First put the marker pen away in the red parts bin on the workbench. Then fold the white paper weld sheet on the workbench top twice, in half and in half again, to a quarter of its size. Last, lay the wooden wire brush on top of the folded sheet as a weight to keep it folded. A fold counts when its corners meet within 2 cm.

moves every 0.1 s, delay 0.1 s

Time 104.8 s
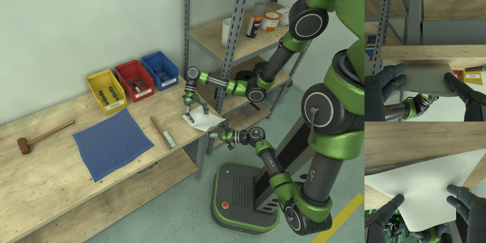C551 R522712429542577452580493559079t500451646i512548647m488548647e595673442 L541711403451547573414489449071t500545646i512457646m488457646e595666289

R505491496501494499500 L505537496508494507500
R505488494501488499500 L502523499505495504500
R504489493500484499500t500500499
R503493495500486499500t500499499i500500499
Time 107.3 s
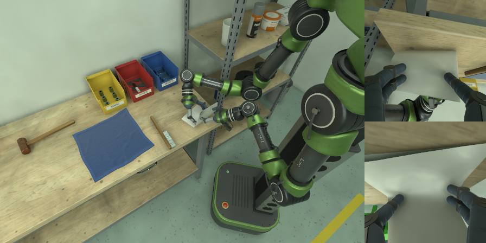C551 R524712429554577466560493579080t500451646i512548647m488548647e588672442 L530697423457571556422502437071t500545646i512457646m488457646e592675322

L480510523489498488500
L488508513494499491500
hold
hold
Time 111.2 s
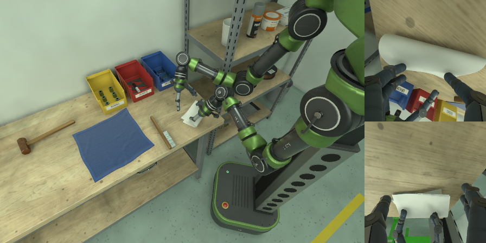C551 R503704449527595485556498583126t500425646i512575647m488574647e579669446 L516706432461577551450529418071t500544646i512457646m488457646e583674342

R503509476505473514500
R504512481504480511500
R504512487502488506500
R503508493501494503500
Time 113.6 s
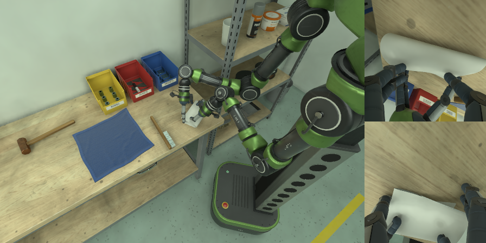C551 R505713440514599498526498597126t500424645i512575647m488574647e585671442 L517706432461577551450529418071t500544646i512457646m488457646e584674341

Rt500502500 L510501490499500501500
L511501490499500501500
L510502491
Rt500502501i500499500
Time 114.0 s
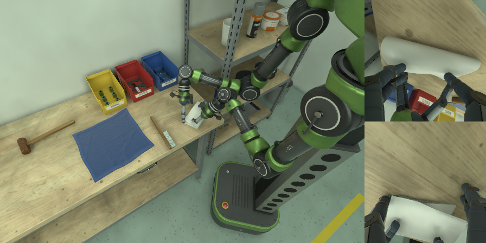C551 R504713440514599498526498597126t500424645i512575647m488574647e585671442 L520706429461577550450527418071t500544646i512457646m488457646e586675337

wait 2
Rt500503502
L501499499
hold
L503500497499500501500
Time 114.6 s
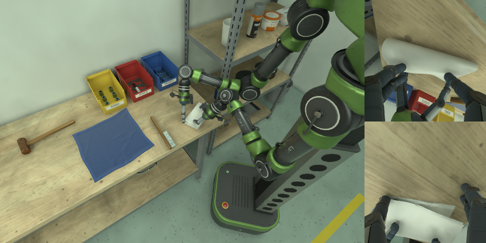C551 R504713440514599498526498597126t500424645i512574647m488574647e585671442 L521707428461577550450527418071t500544646i512457646m488457646e586675337

Rt500503501 L505501495498500501500
L505503492496501502500
L503505490494503504500
L500506490493504505500
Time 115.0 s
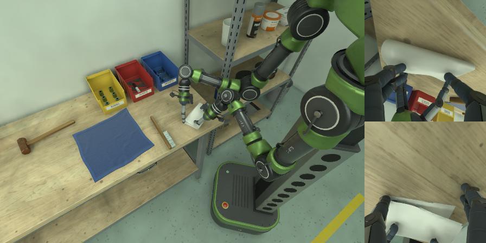C551 R504713440514599498526498597126t500424645i512574647m488574647e585671442 L522707426460578547449524417071t500544646i512457646m488457646e587675335

Rt500503501 L498507491492504505500
L498506494494503504500
hold
hold
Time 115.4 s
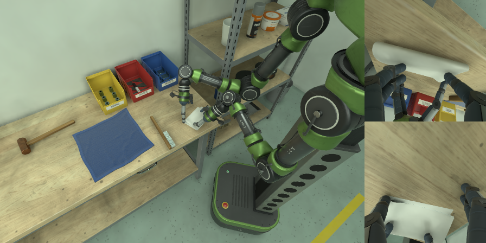C551 R504713440514599498526498597126t500425645i512574647m488574647e585671442 L522710423458580543444514418071t500544646i512457646m488457646e587675335

Rt500504502 L500500499
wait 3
L502500498500499500500t500500499
L504500497500498500500
L504500497500496500500
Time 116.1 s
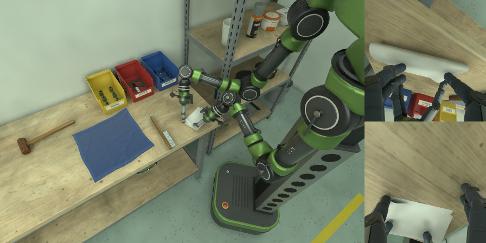C551 R504713440514599498526498597126t500425645i512574647m488574647e585671442 L522710423457580542444514418070t500544645i512457646m488457646e587675334

L502500498500495500500
L499500499499495501500
L497501500499495501500
L497501500499496501500
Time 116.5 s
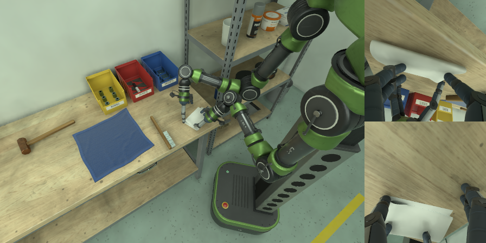C551 R504713440514599498526498597126t500425646i512574647m488574647e585671442 L522710422454580540449513415070t500544645i512457646m488457646e587675336

hold
L500499500
hold
hold
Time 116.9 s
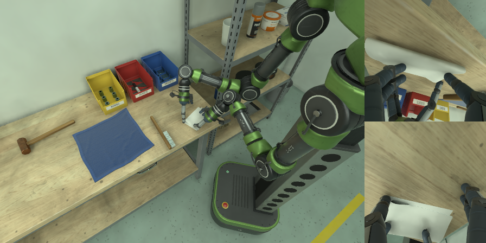C551 R504713440514599498526498597126t500425646i512574647m488574647e585671442 L521710422453580538451512414070t500544645i512457646m488457646e587675337

L499500501499501500500
L498501503
L496501505498501501500
L496502505
L497501503499501501500
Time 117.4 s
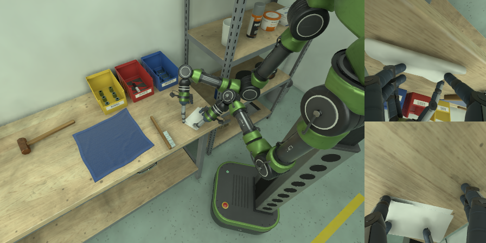C551 R504713440514599498526498597126t500425646i512574647m488574647e585671442 L520711424453580537450511414070t500544645i512457646m488457646e586675338

hold
hold
hold
L501503500
L501506500499501501500
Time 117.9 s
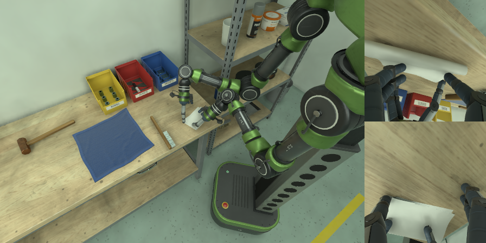C551 R504713440514599498526498597126t500425646i512574647m488574647e585671442 L519711424453580537450510414071t500544645i512457646m488457646e586674339

L501506500
R501500500
R500492500501501499500 Lt500500501
R499483500500503497500 Li500501500
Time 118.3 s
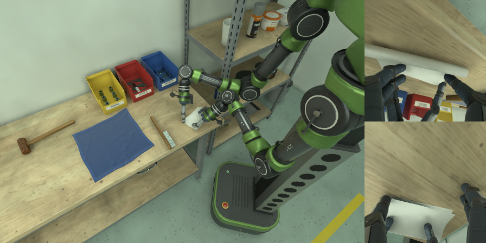C551 R504713440514599498526498597126t500426646i512574647m488574647e585671442 L520712424452580536449508414071t500544645i512457646m488457646e586674339

R502480498496510490500
R508482497492519482500t500503499i500496500m500496500
R515489494489527478500t500509499i500488500m500488500
R521494491490530478500t500509499m500489500
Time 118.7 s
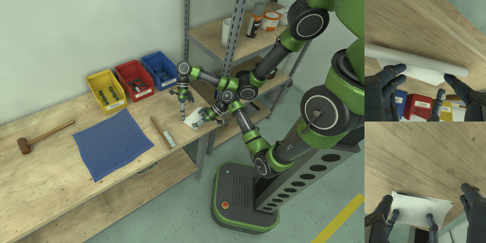C551 R507707439529595487543499590119t500432647i512568647m488568647e581670443 L520712424452580536449508414070t500544645i512457646m488457646e586674339

R523498488492529482500t500509499i500490499m500490499
R523501487495525486500t500505501i500497501m500497501
R516501490498517491500t500501500i500499500m500499500
Rt500505501i500495501m500495501
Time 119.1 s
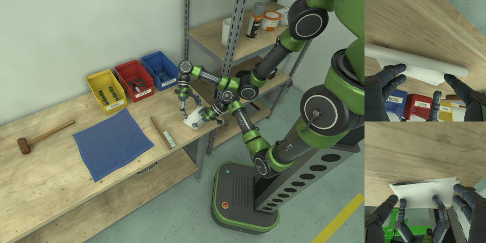C551 R514707435539587470567495574103t500440646i512560647m488560647e587671443 L520712424452580536449508414071t500544646i512457646m488457646e586674339

Rt500515501i500488501m500488501 Li500500501
R501500499500501500500t500499499i500501499m500501499
Rt500505500i500496500m500496500
Rt500493499i500505499m500505499 Li500501500
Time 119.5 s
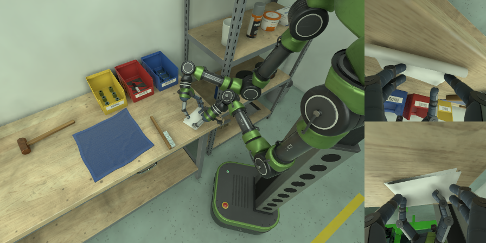C551 R515707435539587469570494572092t500446647i512555647m488555647e587672443 L520712424452580536449508414070t500544646i512457647m488457646e586674339

R500502500t500495499
R499508500
R498514500
R498516499
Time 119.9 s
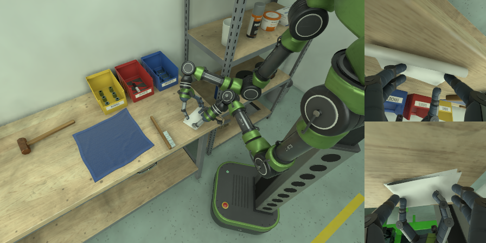C551 R514709435539587469570494572099t500441646i512558647m488558647e587672443 L520712424452580536449508414070t500544646i512457647m488457646e586674339

R499514499
hold
R500504500 L502496498500501499500
L505488496499501498500t500499500
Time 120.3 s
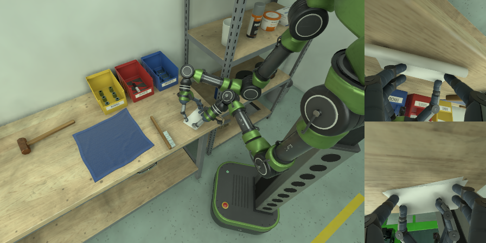C551 R514713435539587469569495572099t500441646i512558647m488558647e587672443 L520712424452580536449508415070t500544646i512457647m488457646e586674339

L511483494497503495500i500500499
L518487493494505492500
L520496492494506491500i500499500
L516506492t500501500
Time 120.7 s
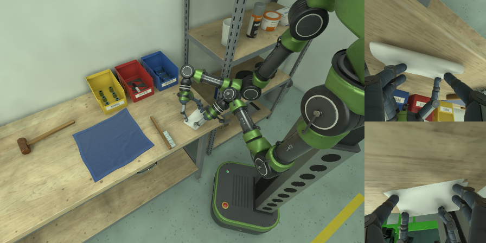C551 R514713435539587469569495572099t500441646i512558647m488558647e587672443 L524708422459584534446508416069t500544646i512458646m488457646e586675338

L511512493498502497500
L507514495
L504511497
L502507498
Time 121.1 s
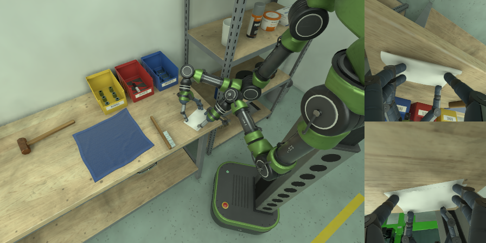C551 R514713435539587469569495572099t500441646i512558647m488558647e587672443 L528712420463587533444508417070t500544646i512457647m488457646e587675336

hold
hold
Ri500499499 L501502499t500501500
L503495501500501499500t500511500i500490500m500491500
L506489502500503500500t500522499i500479499m500483500
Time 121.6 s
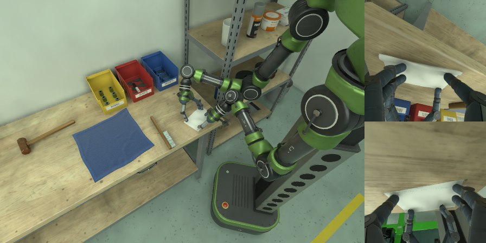C551 R514713435539587469569495572099t500441646i512558646m488558647e587672443 L528712420462587533444507418070t500544645i512457647m488456646e587675336

Rt500499500 L510487506500507501500t500529498i500468497m500481500
L513490508499509501500t500517499i500494499m500498500
L511494506499508501500t500502500i500499500m500496500
R501501499i500500501 Lt500502501i500497501m500490500
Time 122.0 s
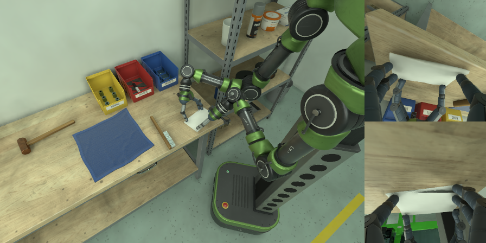C551 R514713435539587468569495572099t500441646i512558646m488558647e587672443 L531709423465587535437506423113t500570645i512437646m488442647e587675336

L503499501t500506501i500489501m500485500
Ri500501501 Li500492500m500488499
Rt500499499 Lt500503500i500496500
Rt500498499 Li500499500m500498500
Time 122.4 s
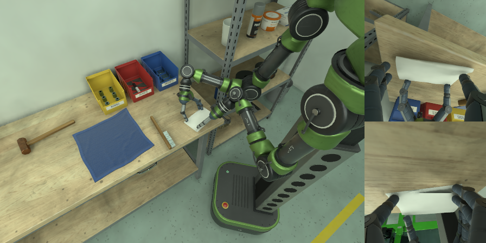C551 R514713435539587469569495572099t500441646i512558647m488558647e587672443 L532709423465587536436505424126t500575646i512427647m488427646e588675336

L500504499
L501509499501500499500
Rt500499500 L501513499
L501513499
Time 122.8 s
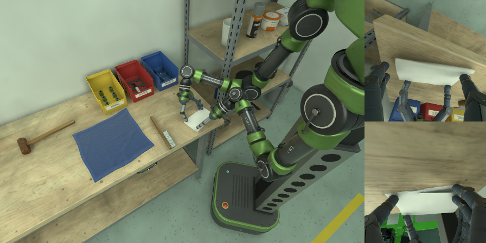C551 R514713435539587469569494572100t500440645i512558647m488558647e587672443 L532710423466587536436506424126t500575646i512426647m488426646e588675335

L500509499
hold
Rt500500501
L501503499501500499500
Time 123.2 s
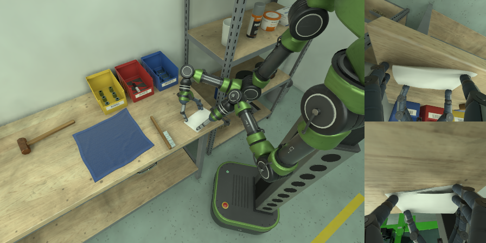C551 R514713435539587469570494572101t500440645i512558647m488558647e587672443 L532713423465587536436506424126t500575645i512426647m488426647e588675335

hold
hold
R501494498501501499500t500490500i500510500m500509500 L500503498
R502488496501503499500t500488500i500513499m500510500
R502486492500508499500t500490499i500508499
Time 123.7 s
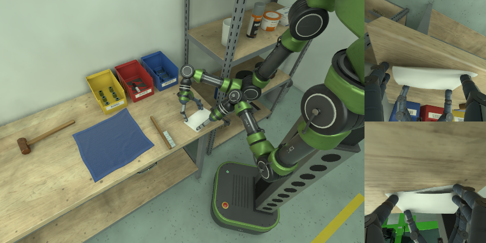C551 R514712435539587469570494571111t500435646i512564647m488563647e588672443 L532713423465586536436506424126t500576645i512426647m488426647e588675335

R503489490500512500500i500503500m500505500 Lt500499501
R503493491500510500500t500498500i500502500m500504500
R502497494500506500500t500499500
hold
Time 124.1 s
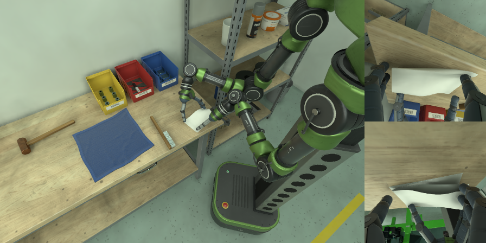C551 R514708432535587465577494563126t500428645i512571646m488571647e591673442 L532713423465586536436505424126t500576646i512426647m488426647e588675335

hold
Lt500498500
hold
hold
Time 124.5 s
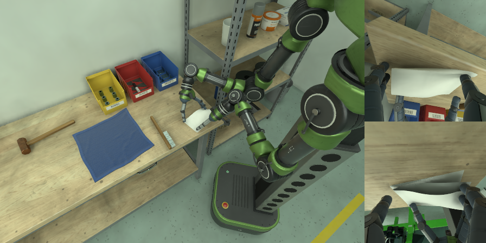C551 R514708432535587464578494562126t500428645i512571646m488571647e591673442 L532713423465586536436505424126t500575645i512426647m488426647e588675335

R501499499506499504500 L503502496503504500500t500498501
R502498498511499509500 L505502494506508501500
R503498497516498513500 L506502492507510502500
R503498496518497514500 L506502492508510502500
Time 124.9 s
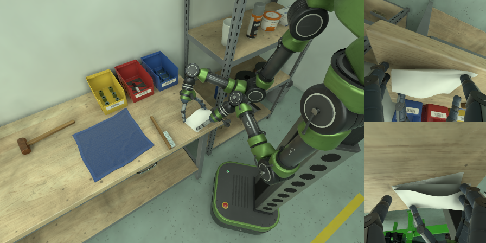C551 R514708431526593476578494563126t500428645i512571646m488571647e595674440 L533712422466584542429507429126t500576645i512426647m488426647e589675330

R502499496519497515500 L504502494506507501500
R502500497519497515500
R502501498518498516500
R502502498517498516500 Lt500498501
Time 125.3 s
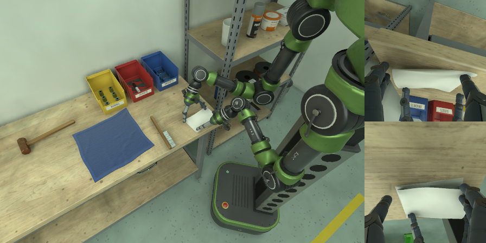C551 R514709431512599495577494564126t500428645i512571646m488571647e604675437 L534712421466582547426508433126t500575645i512426647m488426647e591675325

R502505499515497517500
R502507499512497516500
R502506500507497512500
hold
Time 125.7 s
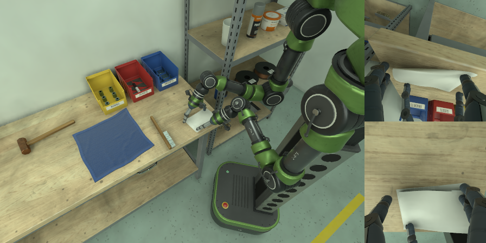C551 R515711431494599510576498565126t500428645i512571646m488571647e615675436 L534712421466582547426508433126t500575645i512426647m488426647e591675325

hold
hold
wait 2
Rt500505500i500495500m500496500
R502500500t500505502i500496502m500498501
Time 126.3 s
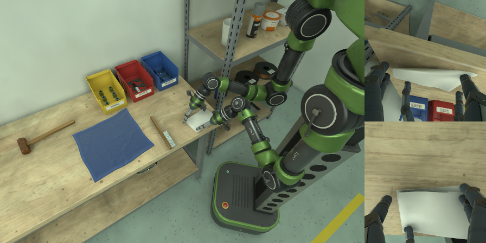C551 R515711431492599511575499566124t500429645i512570646m488570647e616675436 L534712421466582547426508433126t500575645i512426647m488426647e591675325

Rt500513503i500490502m500491502
Rt500502500i500499500m500498500
Rt500507501i500494501m500494501
Rt500497498i500502498m500501498
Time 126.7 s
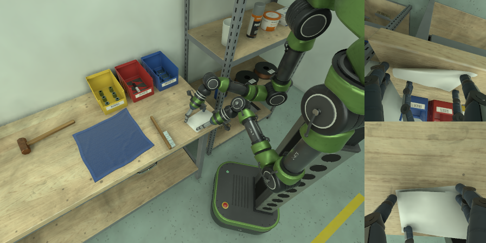C551 R515711431492599511575499566111t500436647i512564648m488565648e617675436 L534712421466582547426508433126t500575645i512426647m488426647e591675325

Rt500503500i500497500m500498500
Rt500511501i500492501m500492501
Rt500497499i500502499m500501499
hold
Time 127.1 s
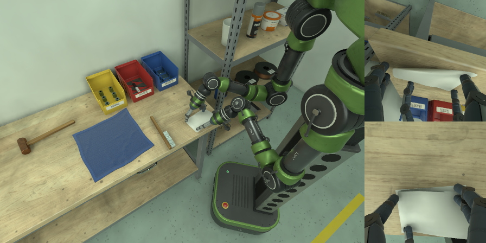C551 R515711431492599511575499566100t500442647i512559648m488560648e617675436 L534712421466582547426508433126t500575645i512426647m488426647e591675325

hold
Lt500497501
R501500499t500497500i500503500m500503500
R502500499500501501500
R503500499500502500500
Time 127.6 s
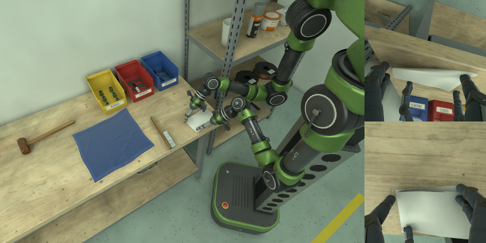C551 R515711431491599511575499566117t500432646i512567646m488567647e617675436 L534712421466582547426508433126t500575645i512426647m488426647e591675325

R502501499
R501504500501501499500
R500508500
R500509499502500498500 Lt500498502
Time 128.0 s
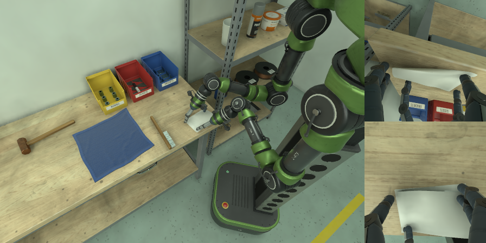C551 R515712431492599511576499565118t500432646i512567646m488567647e617675437 L534712421466582547426508433126t500575645i512426647m488426647e591675325

R501506499501500499500
R501502500501499499500
R500502501500497499500 Lt500498501
R499502501500496499500
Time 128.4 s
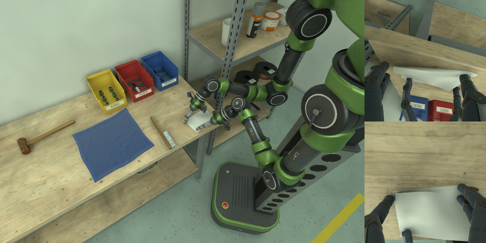C551 R515713431493599512576498565118t500431646i512567646m488567647e617675437 L534712421466582547426508433126t500575646i512426647m488426647e591675325

R498502502500495500500
R499502502501494500500 Lt500498500
R499502503501493499500t500501500
R499502502
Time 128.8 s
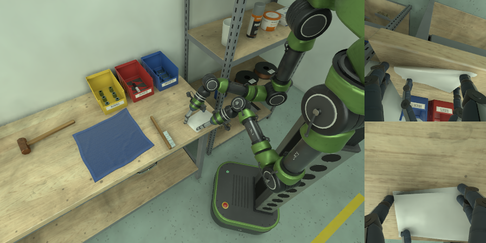C551 R515713432492599512572498569118t500431646i512567646m488567647e616675436 L534712421466582547426508433126t500575646i512426647m488426647e591675325

R499502501500496499500 Lt500498500
hold
hold
R501502500
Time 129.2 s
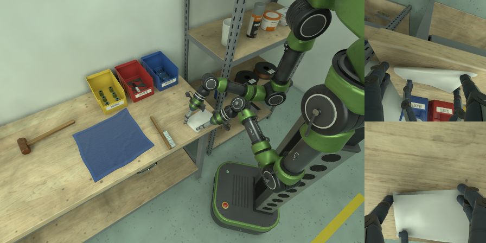C551 R514713432492599511570498572118t500431645i512567646m488567647e615675436 L534712421466582547426508433126t500575645i512426647m488426647e591675325

hold
L501501500
L499493500501501498500t500498501
Rt500502501 L497483500501502499500
L488479497499503501500t500498501
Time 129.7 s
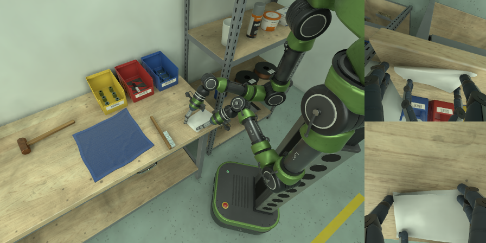C551 R514713432492599511569498572118t500432645i512567646m488567647e615675436 L533709421468582548425509434126t500573646i512426647m488426647e591675325

L479481492497504503500t500500501
Rm500499500 L477492490497503504500t500502500
L482504491498502503500
L490512494498501502500
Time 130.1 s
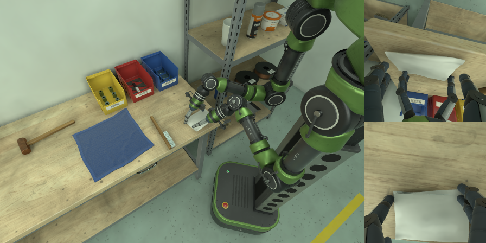C551 R514713432492599511569498572118t500432646i512567646m488567646e615675436 L526707418467582546423504437126t500575646i512426647m488426647e591675325

L495515497
L499514499
L500513499
L501508499
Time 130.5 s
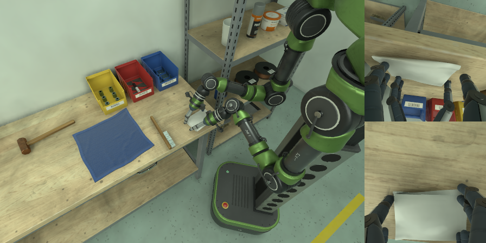C551 R514713432492599511569498572118t500432646i512567647m488567646e615675436 L525712418466582545422503437126t500575646i512426647m488426647e591675325

hold
Rm500498501 L501502500
Rt500502500 L501501500i500501500
hold
hold
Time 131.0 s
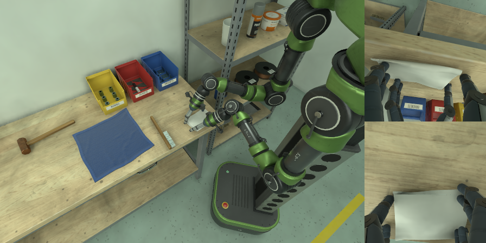C551 R514713432492599511569498572118t500432645i512567646m488568647e615675436 L525713418466582546423504437126t500575646i512426646m488426647e591675324

L501501500500500501500
R501500500500500500500
R501492500497501499500
R501484499491502497500t500503501
R502477499482505493500t500501501
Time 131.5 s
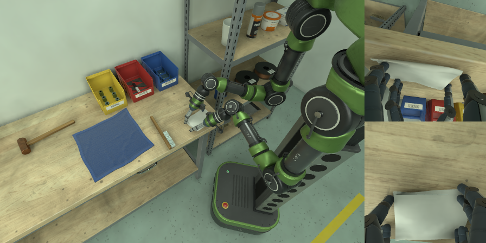C551 R514711432493599508570499571116t500433645i512567647m488566647e614675436 L525713418466582546422504437126t500575646i512426646m488426647e591675324

R504476500474508488500t500499500m500501500 Li500501501
R507480503470511482500
R510487505469511478500
R511494506473510477500t500499500 Li500502501
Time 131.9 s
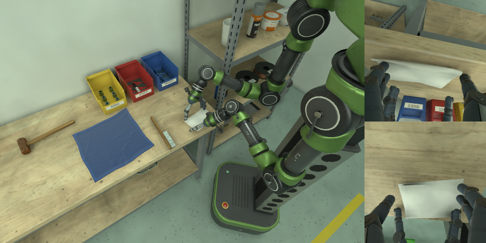C551 R516705432510596476578507562117t500433646i512567647m488567647e606675438 L525713418466582546422504437126t500575646i512425647m488426647e591675324

R511498506479508480500
R508500504487505487500
hold
R502499500498500498500
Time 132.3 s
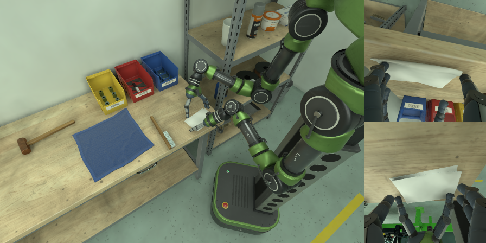C551 R519704433524587457583504555118t500432646i512567647m488567647e601674440 L525713418466582546422504437126t500575646i512425647m488426647e591675324

hold
hold
R501500499
Li500502500
hold
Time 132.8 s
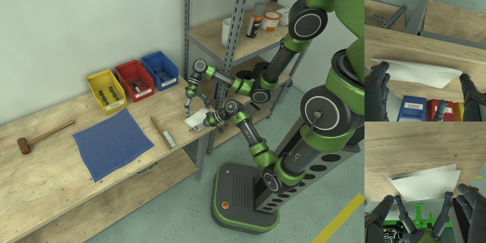C551 R520704433525586456583504555118t500432646i512567647m488567647e600674440 L525713418466582546422504437126t500575646i512426646m488426647e591675324

R501501499
Li500503501
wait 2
R499500500t500499500i500501500m500501500
R491505503501500498500t500496500i500504500m500504500
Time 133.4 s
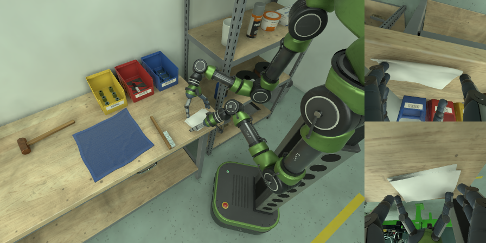C551 R519705433525586456583504555118t500432646i512567646m488567647e600674440 L525713418466582546422504437126t500575646i512426646m488426647e591675324

R483510505503500497500 Li500503502
R480515506503500496500
R483517505503500497500
R490517503502500498500
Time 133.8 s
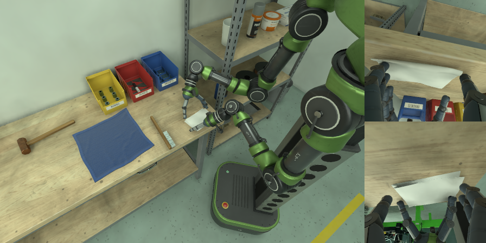C551 R514708435528586458583500555126t500428646i512571646m488571647e594673442 L525713418466582546422504437126t500575646i512426647m488426647e591675324

R496516501 L500499499
R499510500 L499495500501500503500
R501505500 L495491501503500504500
L487491504503500504500
